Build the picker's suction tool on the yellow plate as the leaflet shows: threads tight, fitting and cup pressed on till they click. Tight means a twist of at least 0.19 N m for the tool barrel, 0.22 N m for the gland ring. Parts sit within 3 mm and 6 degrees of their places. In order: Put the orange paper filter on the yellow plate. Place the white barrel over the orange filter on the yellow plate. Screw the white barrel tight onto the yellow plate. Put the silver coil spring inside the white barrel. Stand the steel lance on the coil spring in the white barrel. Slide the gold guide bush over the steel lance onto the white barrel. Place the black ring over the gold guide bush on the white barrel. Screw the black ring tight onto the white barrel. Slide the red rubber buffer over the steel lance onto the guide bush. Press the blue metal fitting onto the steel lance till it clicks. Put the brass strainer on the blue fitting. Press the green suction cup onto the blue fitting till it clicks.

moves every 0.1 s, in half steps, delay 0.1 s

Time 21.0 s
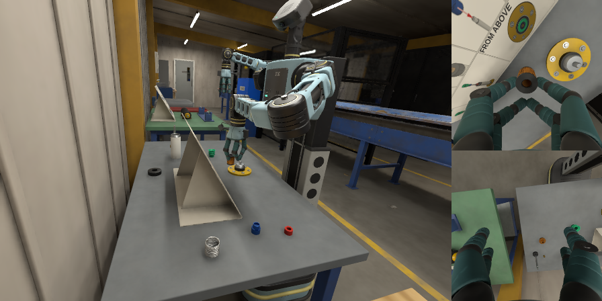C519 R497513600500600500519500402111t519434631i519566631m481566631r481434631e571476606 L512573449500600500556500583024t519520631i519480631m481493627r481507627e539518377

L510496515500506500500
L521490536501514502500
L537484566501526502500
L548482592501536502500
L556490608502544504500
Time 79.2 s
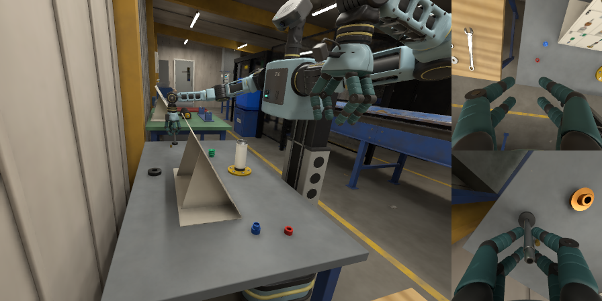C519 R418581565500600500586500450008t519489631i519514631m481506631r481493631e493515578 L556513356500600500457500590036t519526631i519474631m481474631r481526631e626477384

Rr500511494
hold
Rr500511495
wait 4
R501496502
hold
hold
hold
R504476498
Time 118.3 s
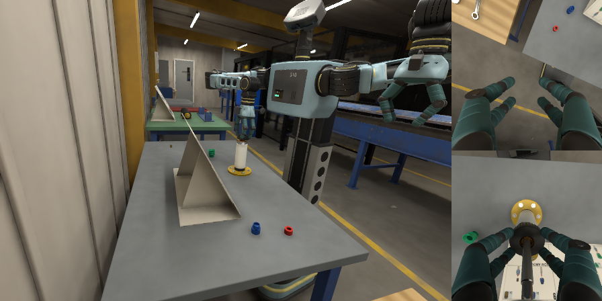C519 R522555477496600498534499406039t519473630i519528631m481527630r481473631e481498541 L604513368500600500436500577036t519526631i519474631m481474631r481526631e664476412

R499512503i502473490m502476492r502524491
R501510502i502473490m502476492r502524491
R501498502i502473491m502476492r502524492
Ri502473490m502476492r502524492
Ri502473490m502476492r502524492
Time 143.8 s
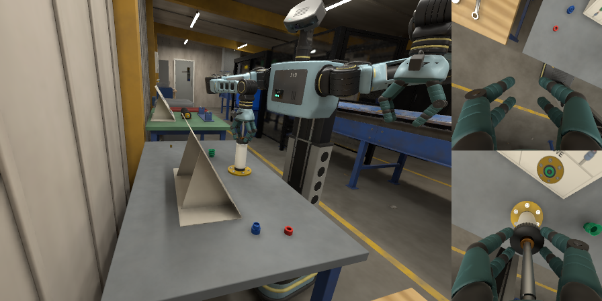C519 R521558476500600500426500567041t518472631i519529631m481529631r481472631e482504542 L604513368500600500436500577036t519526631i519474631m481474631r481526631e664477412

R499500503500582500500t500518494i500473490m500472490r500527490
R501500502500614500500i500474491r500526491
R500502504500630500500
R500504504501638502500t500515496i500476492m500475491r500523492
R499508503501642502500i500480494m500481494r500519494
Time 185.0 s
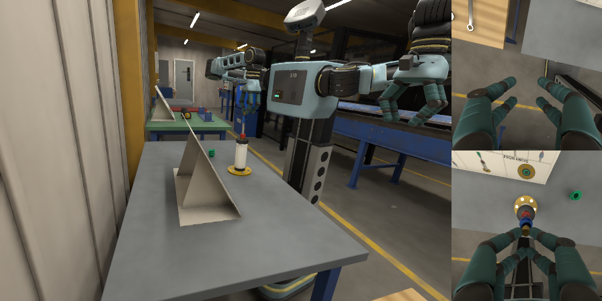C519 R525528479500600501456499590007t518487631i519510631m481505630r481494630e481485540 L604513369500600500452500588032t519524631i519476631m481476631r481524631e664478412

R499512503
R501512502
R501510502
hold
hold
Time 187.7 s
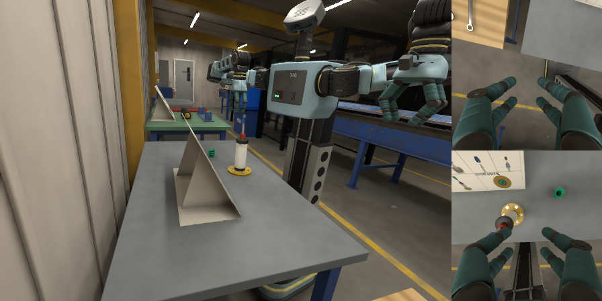C519 R510533497501600499480501598046t518469631i519531631m481531631r481469631e484490568 L604513369500600500452500588032t519524631i519476631m481476631r481524631e664478412

R425618582503540501500
R428624578501540502500
R429628575501538502500
R430630573501538502500
R431632570501538502500
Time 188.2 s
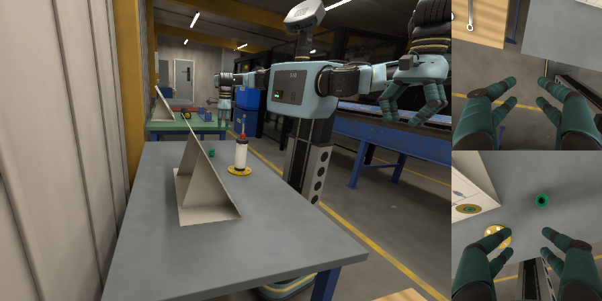C519 R495557511501600500507500600046t518469631i519531631m481531631r481469631e494499588 L604513369500600500452500588032t519524631i519476631m481476631r481524631e664478412

R437630565499538503500
R443626559500536504500e526516527
R458606545500530504500e514512513
R475584529501522502500
R489554517501514502500
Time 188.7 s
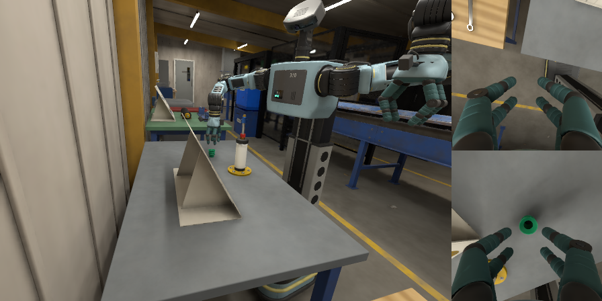C519 R485580521501600500529500596046t518469631i519531631m481531631r481469631e498502593 L604513369500600500452500588032t519524631i519476631m481476631r481524631e664477412

hold
hold
hold
hold
hold
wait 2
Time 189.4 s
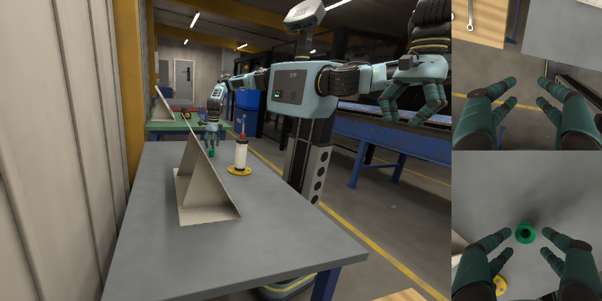C519 R484583522500600500532500595046t518469631i519531631m481531631r481469631e498503593 L604513369500600500452500588032t519524631i519476631m481476631r481524631e664477412

R502500499
hold
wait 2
R500510500
R500520500
R500534500
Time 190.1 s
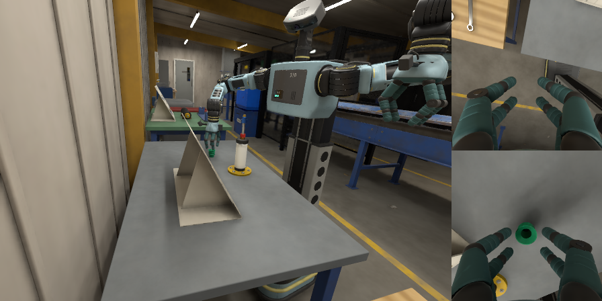C519 R484585522500600500532500595046t518469631i519531631m481531631r481469631e498503592 L604513369500600500452500588032t519524631i519476631m481476631r481524631e664477412

R501542502
R501544502
R501538502
R501524502
hold
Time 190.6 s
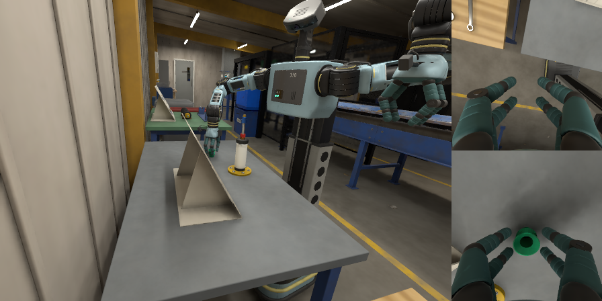C519 R484592522500600500532499595046t518469631i519531631m481531631r481469631e497506590 L604513369500600500452500588032t519524631i519476631m481476631r481524631e664477412

R503504501
hold
hold
hold
Rt500506500i500494500m500494500r500506500
Rt500512500i500488500m500488500r500512500
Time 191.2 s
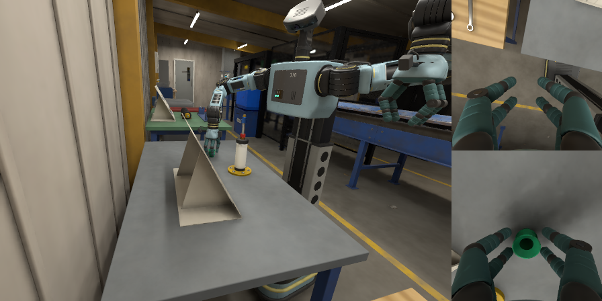C519 R484593521500600500532500595044t518470631i519531631m481530631r481470631e497506590 L604513369500600500452500588032t519524631i519476631m481476631r481524631e664477412

Rt500512500i500488500m500488500r500512500
Rt500512500i500487500m500488500r500512500
Rt500508500i500491500m500491500r500509500
Rt500504498i500493498m500493498r500506498
Rt500508496i500487494m500487494r500512495
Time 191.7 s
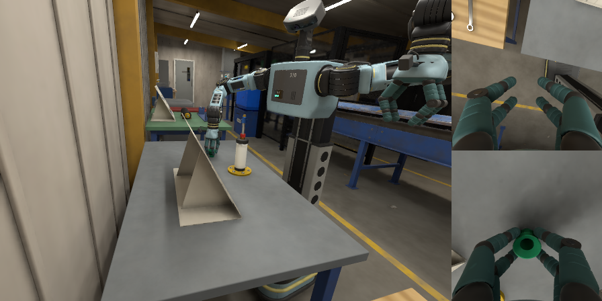C519 R484593521500600500532500595019t519483632i519518632m481518632r481483631e497506590 L604513369500600500452500588032t519524631i519476631m481476631r481524631e664477412

Ri500486493m500486493r500513494
Rt500508497m500488495
Rt500506498i500488495m500491496
Rm500493498r500513495
hold
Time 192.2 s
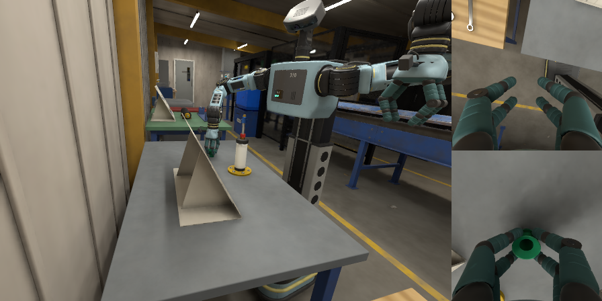C519 R484593522500600500532500595012t519487629i519516630m481512629r481484630e497506590 L604513369500600500452500588032t519524631i519476631m481476631r481524631e664477412

hold
R501478502
R504452498498498501500
R510416488498490501500
R519386476500478500500i500487495m500491496r500514494
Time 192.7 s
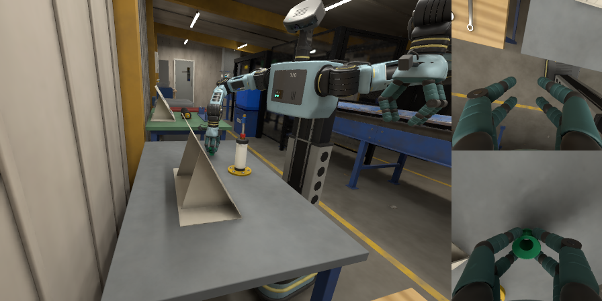C519 R485587521500600500531500595014t519486629i519516630m481514630r481484630e498504591 L604513369500600500452500588032t519524631i519476631m481476631r481524631e664477412

R535368459500470500500t499507497i500486494m500489495r500516493
R547360444501464497500t499508497i500484493m500486494r500517492
R559360431501462497500t499509497i500483493m500485494r500518492e461472455
R563360426501460497500
R567360425501458497500
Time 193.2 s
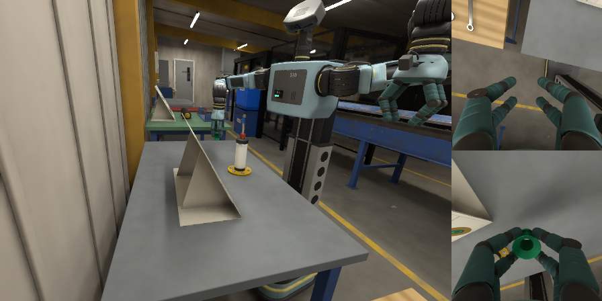C519 R493560510500600499509501600014t520485630i519516630m481514630r481485630e493499586 L604513369500600500452500588032t519524631i519476631m481476631r481524631e664477412

R570362423501458497500
R571364420501458497500
R572366417499460498500
R575368415499460498500
R578374412499460498500e475436362
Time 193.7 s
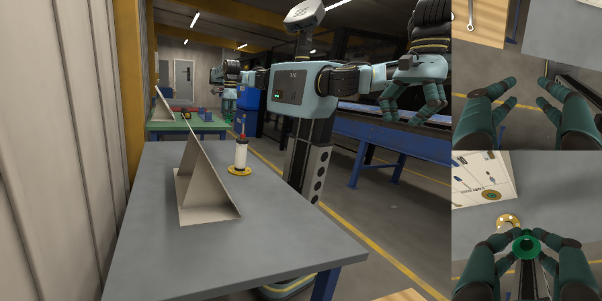C519 R506534493501600500482501598014t520485630i519516630m481514630r481485630e483491565 L604513369500600500452500588032t519524631i519476631m481476631r481524631e664477412

R585390408499460498500e489430357
R585414408499462498500e503422368
R568462431499468498500e508446403
R545504456499476498500
R524522481
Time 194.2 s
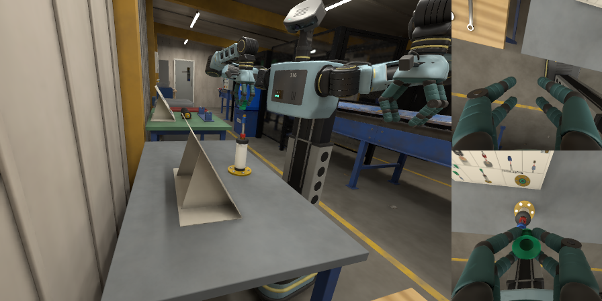C519 R520520477501600500459500591014t520485630i519516630m481514630r481485630e482480543 L604513368500600500452500588032t519524631i519476631m481476631r481524631e664477412

hold
Rt498507497i501486494m501488495r501514494
Rt498505498i501489496m501491497r501511495
Ri501489496m501491497r501511495
Ri501489496m501491497r501512495
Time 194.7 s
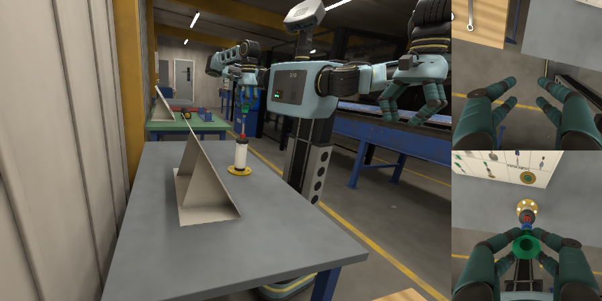C519 R521522476502600500456501590015t519485630i519516630m481515630r481484630e482480541 L604513369500600500452500588032t519524631i519476631m481476631r481524631e664477412

R499500503i501489496m501491496r501512495
R499504503501500502500i501489496m501490496r501512495
R499508503500500504500i501489496m501490496r501512495
R501512502i502489496m502490496r501512495
R501514502i502489496m502490496r502512495
R501514502i502489496m502490496r502512495
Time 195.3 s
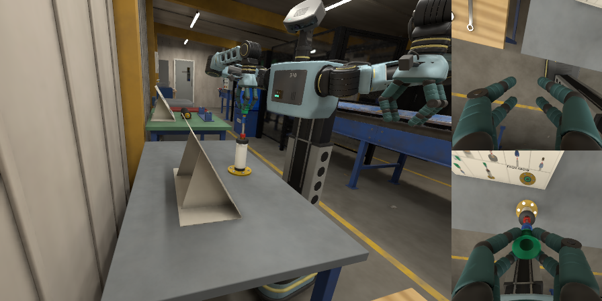C519 R521524476500600500457500590015t519485630i519516630m481515630r481484630e482480541 L604513369500600500452500588032t519524631i519476631m481476631r481524631e664477412

R499514503i502489496m502491496r502512495
R500514504i502489496m502491496r502512495
R500514504i502489496m502490497r502512496
R502514504i502489496m502490497r502511496
R501514502i502489496m502490497r502511496
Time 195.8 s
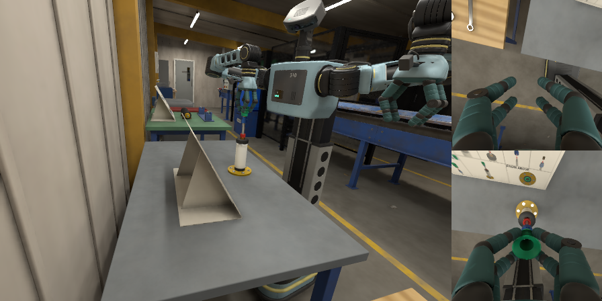C519 R521527476500600500456500590015t519485630i519516630m481515630r481484630e482482541 L604513369500600500452500588032t519524631i519476631m481476631r481524631e664477412

R501514502i502489496m502490496r502512495
R501516502i502489496m502490496r502512495
R499518503i502489496m502490496r502512495
R499514503i502489496m502490496r502512495
R502510504i502489496m502490496r502512495
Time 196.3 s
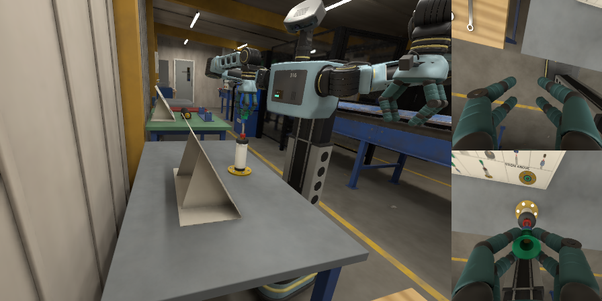C519 R521530476500600500456500590015t519485630i519516630m481515630r481485630e482483541 L604513369500600500452500588032t519524631i519476631m481476631r481524631e664477412

R502506504t499507498i502488495m502489496r502512495
Rt499508497i502486494m502487495r502514494
R499500503t499510497i502483493m502485494r502517493
Ri502483493m502484494r502517493
Ri502483493m502484494r502517493
Ri502483493m502484494r502517493
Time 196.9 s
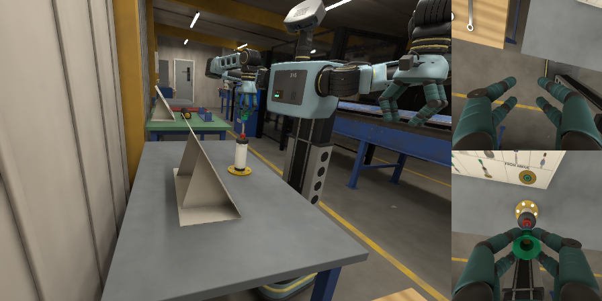C519 R521530476500600500456500590014t519485630i519516630m481515630r481485630e482483541 L604513369500600500452500588032t519524631i519476631m481476631r481524631e664477412

R501500502t499509496i502483493m502485494r502517493
Ri502483493m502485494r502517493
R501498502i502483493m502485494r502517493
R501494502i502483493m502484494r502517493
R501492502i502484493m502485494r502516493
Rt498505499i502489496m502491497r502511496
Ri502489496m502491497r502511496
R500496504t498506498i502489496m502491497r502511496
Ri502489496m502491496r502512495
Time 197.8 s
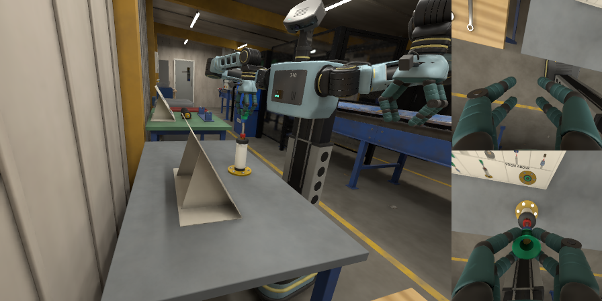C519 R521529476500600500456500590015t519484630i519516630m481515630r481484630e482483541 L604513369500600500452500588032t519524631i519476631m481476631r481524631e664477412

Ri502489496m502490496r502512495
Ri502489496m502490496r502512495
Ri502489496m502490497r502511496
Ri502489496m502490497r502511496
Ri502489496m502490497r502511496
R502498504i502489496m502490497r502511496
Ri502489496m502490497r502511496
Ri502489496m502490497r502511496
Ri502489496m502490496r502511496
Ri502489496m502490496r502511496
Ri502489496m502490496r502511496
Ri502489496m502490496r502511495
R500502504i502489496m502490496r502511495
R500506504i502489496m502490497r502511496
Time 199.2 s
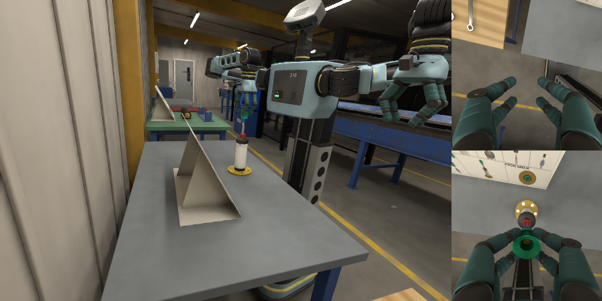C519 R521529476500600500456500590015t519485630i519516630m481515630r481485630e482483541 L604513369500600500452500588032t519524631i519476631m481476631r481524631e664477412

Ri502489496m502490497r502511496
R501504502i502489496m502490496r502511496
Rt499506498i502489496m502490496r502511496
Ri502489496m502490496r502511496
Ri502489496m502490496r502511496
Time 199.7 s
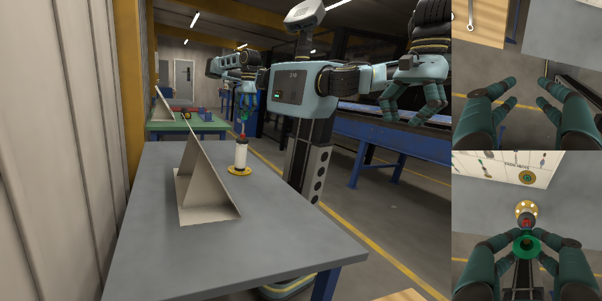C519 R521530476500600500456500590015t519485630i519516630m481515630r481485630e482483541 L604513369500600500452500588032t519524631i519476631m481476631r481524631e664477412

Ri502489496m503490497r502511496
Ri502490496m502491497r502510496
Rt500502499i501495498m501496498r501505498
Rt500499500i500501500m500501500r500499500
Rt500497500i500503500m500503500r500497500
Rt500495500i500504500m500505500r500495500
Rt499486500i500514500m500514500r500486500
Rt499471500i500529500m500529500r500471500
Rt500477501i500523501m500524501r500477501
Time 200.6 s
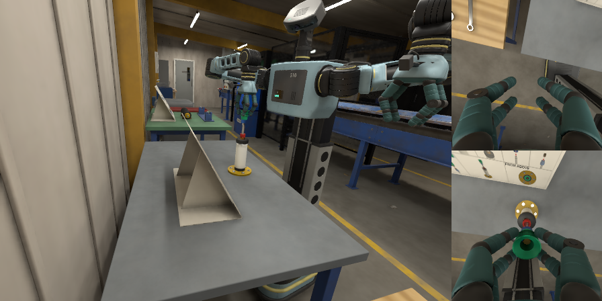C519 R521530476500600500456500590033t519475630i519524631m481524630r481476630e482483541 L604513369500600500452500588032t519524631i519476631m481476631r481524631e664477412

Rt500487500i500515500m500515500r500485500
Ri500504500m500505500r500495500
hold
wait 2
R502488504
R500472504
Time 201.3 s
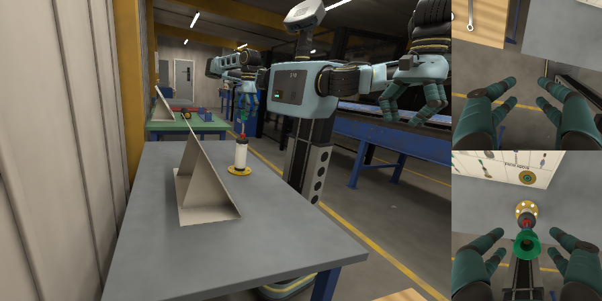C519 R521530476500600500456500590069t519457631i519543631m481543631r481457631e482483541 L604513369500600500452500588032t519524631i519476631m481476631r481524631e664477412

R497446511
R492424520
R477424546
R458440580
R445462603
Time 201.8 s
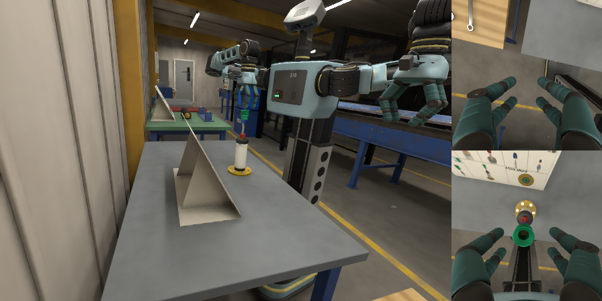C519 R519519480500600500456500590069t519457631i519543631m481543631r481457631e482479548 L604513369500600500452500588032t519524631i519476631m481476631r481524631e664477412

R443478611
R450488598
R462494578
R475498551
hold
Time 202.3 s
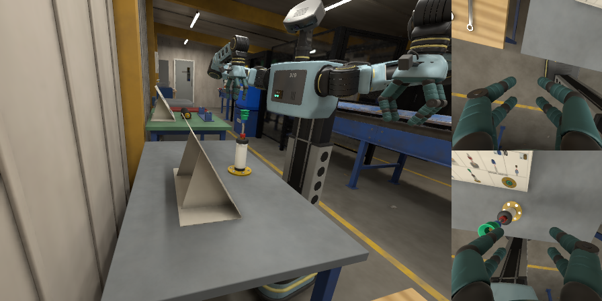C519 R509514498500600499456501590069t519457631i519543631m481543631r481457631e485482568 L604513369500600500452500588032t519524631i519476631m481476631r481524631e664477412

hold
R499500507
hold
hold
hold
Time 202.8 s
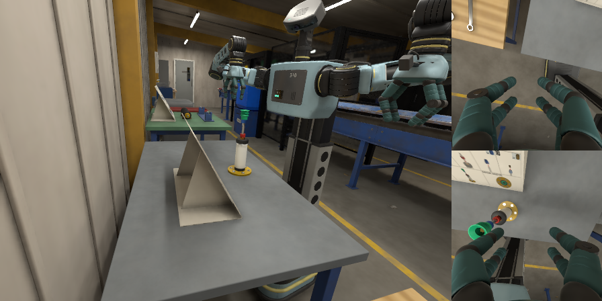C519 R508515501500600500456500590069t519457631i519543631m481543631r481457631e485482570 L604513369500600500452500588032t519524631i519476631m481476631r481524631e664477412

hold
hold
hold
hold
hold
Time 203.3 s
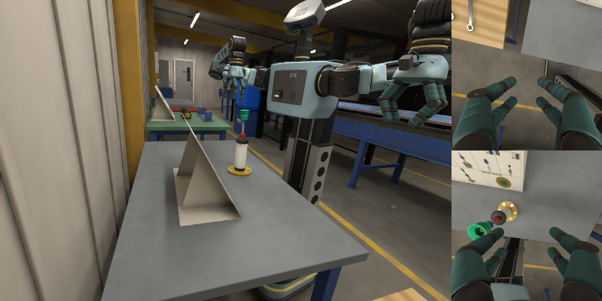C519 R508515501500600500456500590069t519457631i519543631m481543631r481457631e485482570 L604513369500600500452500588032t519524631i519476631m481476631r481524631e664477412

done
